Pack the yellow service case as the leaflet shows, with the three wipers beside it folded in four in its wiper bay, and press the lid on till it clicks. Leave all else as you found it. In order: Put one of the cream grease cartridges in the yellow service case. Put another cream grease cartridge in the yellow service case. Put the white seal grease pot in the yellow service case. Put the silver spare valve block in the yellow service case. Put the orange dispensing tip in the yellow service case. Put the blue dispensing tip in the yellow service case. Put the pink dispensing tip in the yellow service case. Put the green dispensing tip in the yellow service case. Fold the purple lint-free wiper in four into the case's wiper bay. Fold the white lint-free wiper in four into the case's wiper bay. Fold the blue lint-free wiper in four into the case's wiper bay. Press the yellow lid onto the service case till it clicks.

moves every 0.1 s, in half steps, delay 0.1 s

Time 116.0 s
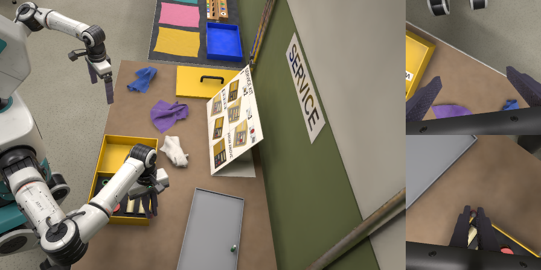C550 R488757372510597477408500460013e447689321 L428739492500600500438500578128e362683527

R430502542500534500500
R430502544502532500500
R432500544504532502500
R432500544502534502500
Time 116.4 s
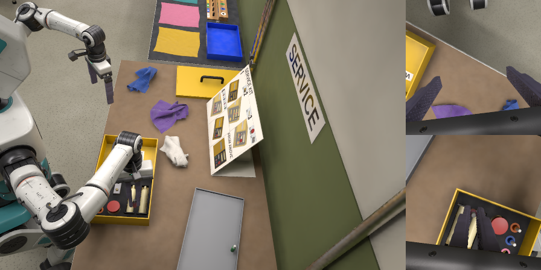C550 R473758381504597475401500484013e448679328 L428740492500600500438500578128e362683527

R430500544502534500500
R430500544502534500500
R430500544502534500500
R432502544502532502500
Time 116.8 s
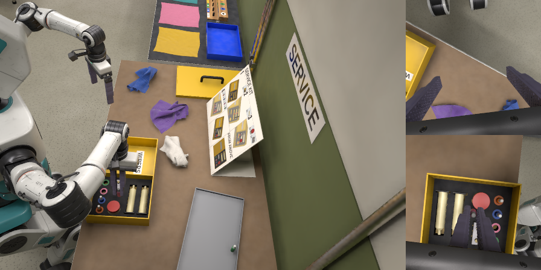C550 R457758390498597475400501509013e448669338 L428739492500600500438500578128e362683527

R436506543502530502500
R445516537502526500500e513488537
R466540525502518500500e530514527
R487560511e534522521
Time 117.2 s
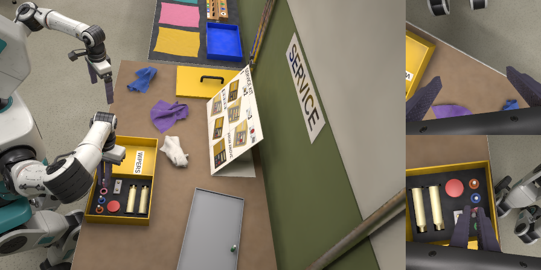C550 R445759398494597476404501528013e448665345 L428739492500600500438500578128e362683527

R498554504
R500536502
R502518502
hold
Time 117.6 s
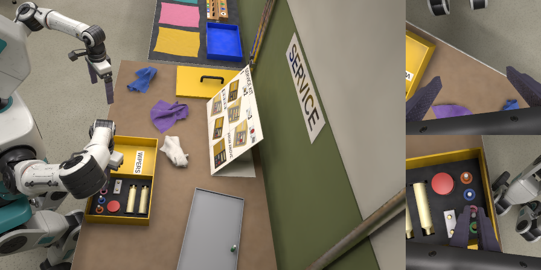C550 R444771399492597476405500531013e454668350 L428739492500600500438500578128e362683527

hold
hold
R500500500
R500502500
R500506498
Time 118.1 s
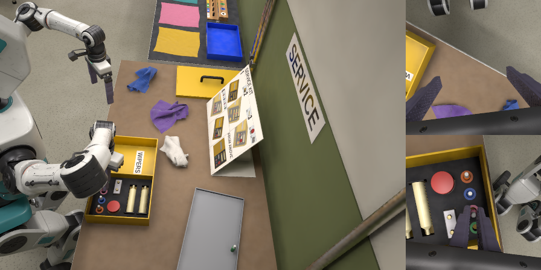C550 R444771400493597477405500531013e454669350 L428740492500600500438500578128e362683527

R500510498
R498510500
R498512500
R500512500e512514497
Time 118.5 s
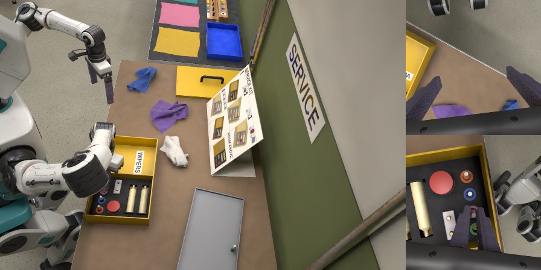C550 R444773399493597477405500531013e455669351 L428740492500600500438500578128e362683527

R500512500e515520493
R500512500e512518495
R500508500e508512499
R500506500e506506501
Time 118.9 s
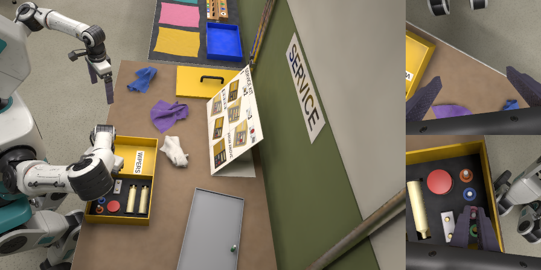C550 R444775399493597477405500531013e458673350 L428740492500600500438500578128e362683527

Re502502500
hold
hold
hold
R500500500500500500510
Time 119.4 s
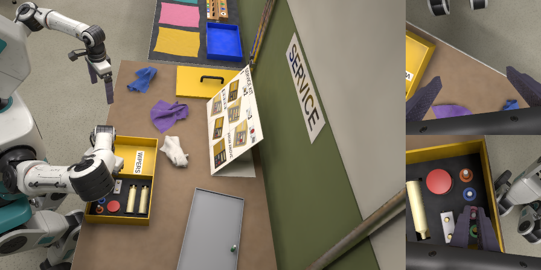C550 R444776399493597477405500531013e458673350 L428740492500600500438500578128e362683527

R500500500500500500507
hold
hold
hold
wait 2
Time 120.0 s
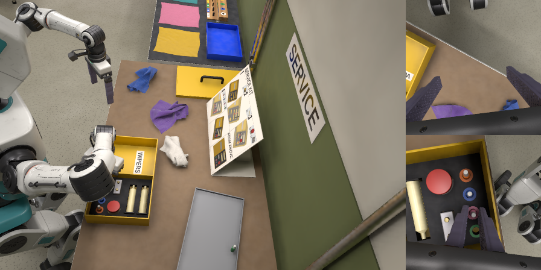C550 R444776399493597477405500531020e458673350 L428740492500600500438500578128e362683527

hold
hold
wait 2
R500488500
R502472500
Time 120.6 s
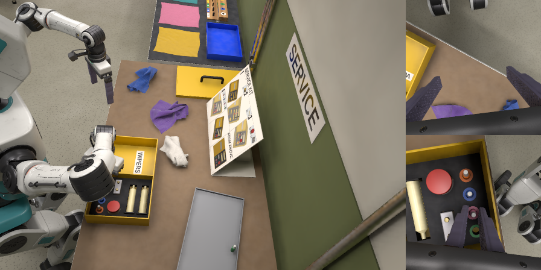C550 R444775399493597477405500531020e457673350 L428740492500600500438500578128e362683527

R504450498
R510438497500496500500
R535450487500486500500
R560470475498476500500
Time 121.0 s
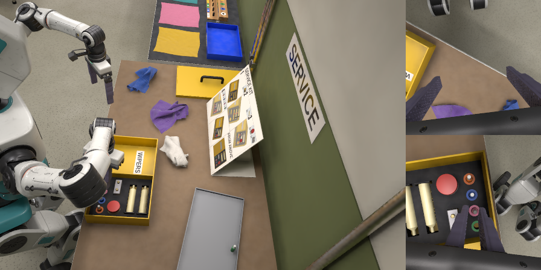C550 R447764398494597477404500526020e454672343 L428739492500600500438500578128e362683527

R575484468498470500500
R577490469496466500500
R577494471496466498500
R575498470498466498503
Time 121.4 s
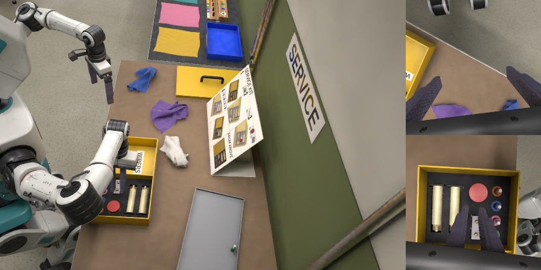C550 R463761391500597475400500503020e454678336 L428740492500600500438500578128e362683527

R573500470498466498500
R571502472496466498500
R571502474496466498500
R571500474498466498504
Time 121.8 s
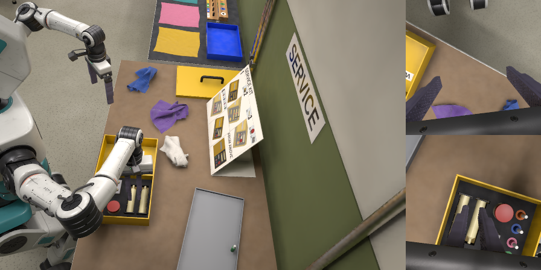C550 R479761385507596474403501477023e454684331 L428740492500600500438500578128e362683527

R571500474498466498500
R571500474498466498500e502530480
R571500474498466498500
R571502474498466498500
